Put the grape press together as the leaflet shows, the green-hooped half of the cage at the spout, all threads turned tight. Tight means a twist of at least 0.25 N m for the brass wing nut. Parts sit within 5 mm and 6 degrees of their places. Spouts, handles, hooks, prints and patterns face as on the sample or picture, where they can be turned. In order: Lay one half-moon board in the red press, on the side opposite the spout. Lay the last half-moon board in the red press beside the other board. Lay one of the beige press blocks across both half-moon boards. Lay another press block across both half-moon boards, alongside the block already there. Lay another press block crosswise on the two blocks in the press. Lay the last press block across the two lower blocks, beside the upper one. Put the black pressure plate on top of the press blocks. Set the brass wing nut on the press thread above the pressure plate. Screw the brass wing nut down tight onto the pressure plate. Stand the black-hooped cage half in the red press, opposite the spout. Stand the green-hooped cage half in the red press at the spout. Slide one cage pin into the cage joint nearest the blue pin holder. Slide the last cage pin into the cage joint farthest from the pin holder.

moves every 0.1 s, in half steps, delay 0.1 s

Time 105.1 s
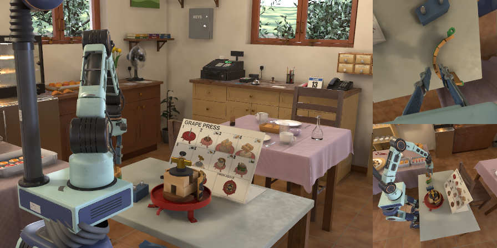C513 R421643668499600500441499419027e423516602

R500522500
R500516500
R500510500
R500504500
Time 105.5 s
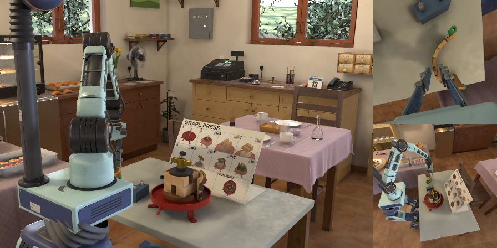C513 R421648667499600500441499419027e422518604

hold
hold
hold
R500500500502500501473
hold
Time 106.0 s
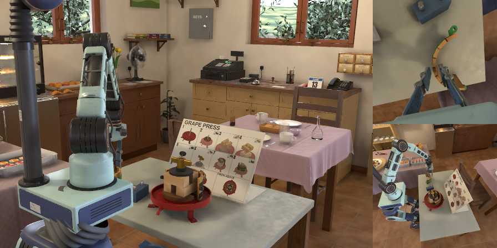C513 R421648667499600500441499419027e422518604

R500500500500500500500
R500500500
hold
hold
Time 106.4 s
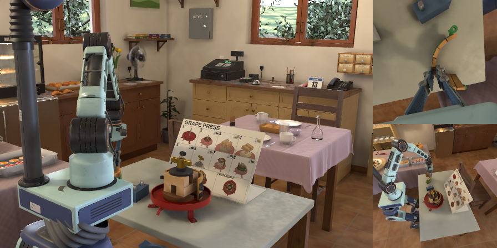C513 R421648667499600500441500419009e423518604

R500494500500498500500e508496498
R500482500500496500500
R501468498500482500500
R499456497500462500500
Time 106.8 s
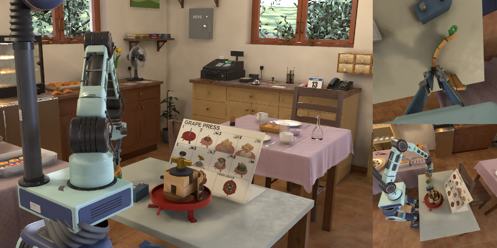C513 R421646667499600500444500417009e424517603

R501452494500448500500
R504458486499444502500
R507464481499440502500
R510468476500442500500
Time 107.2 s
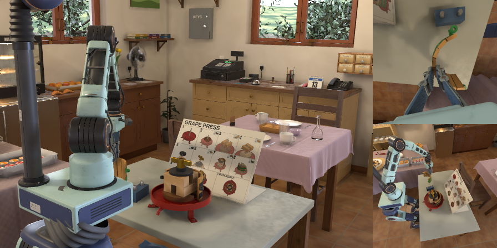C513 R421637665499600500479500402009e427512598

R510470469500440500500
R512474465500440500500
R515478460497442501500
R520482453497442501500
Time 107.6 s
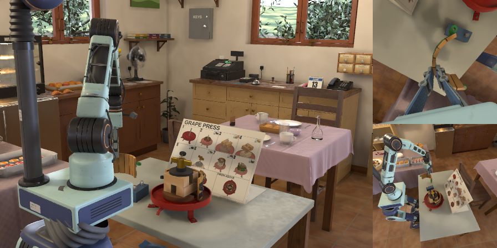C513 R424631658499600501525501403009e432506591

R523484448500442500500
R524486442500440500500
R526488439498440499500
R531492435498440499500
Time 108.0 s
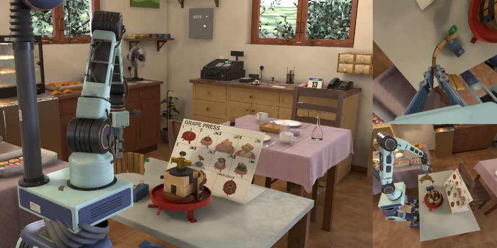C513 R429628647499600501564502423009e436501582

R534494430498440499500
R538496427497442501500
R543498423497440501500
R545498424498442499500
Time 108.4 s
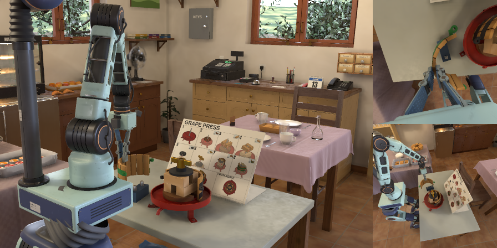C513 R437627631498600501591502459009e439496570

R549498422498440499500
R552500420498440499500
R557500420498440499500
R562500419499438497500
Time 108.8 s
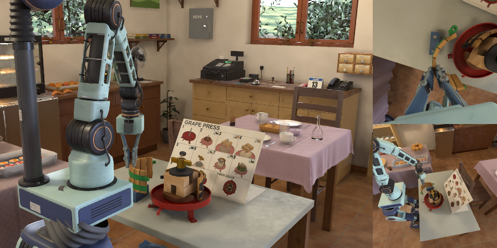C513 R448627614498600500600502502009e438492558

R566498424499440497500
R570498428498440499500
R578496435498438499500
R583492446499440497500
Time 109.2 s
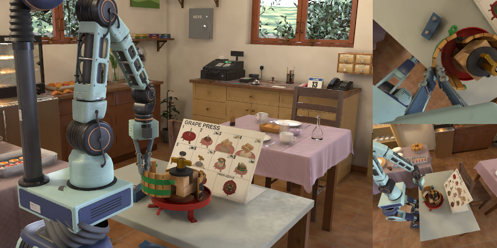C513 R463627598498600501589501546009e436491549

R582490464499444497500
R572492483499450497500
R552500499498464496500
R529508506499478497500
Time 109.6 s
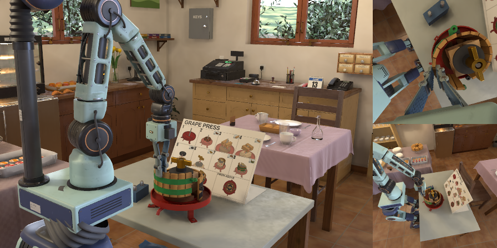C513 R479626592499600500565500576009e439491548

R512510507501490498500
hold
hold
hold
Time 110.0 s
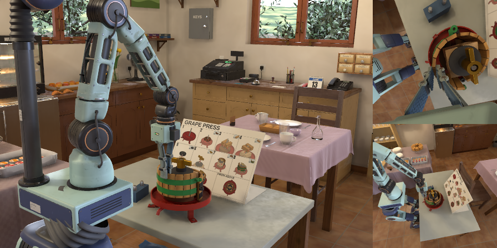C513 R482628593500600500559500581009e443492550

R501512503
R504524505501500498500
R506528509
R506524509
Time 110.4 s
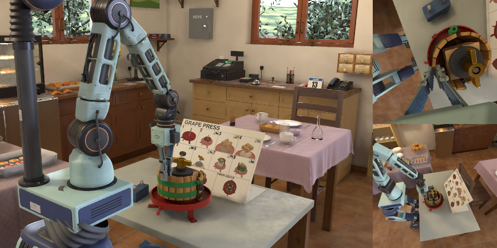C513 R482631594500600500559500581009e445492552

R506518506
R504514505
R502508504
hold
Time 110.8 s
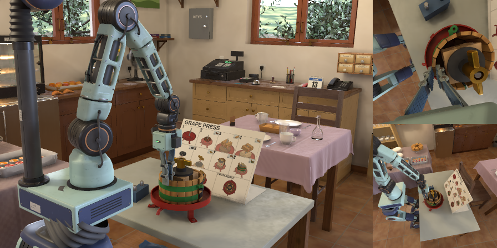C513 R483635595500600500559500581009e450494556

R500500500
R500500500
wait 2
R500500500500500500510
R500500500500500500507
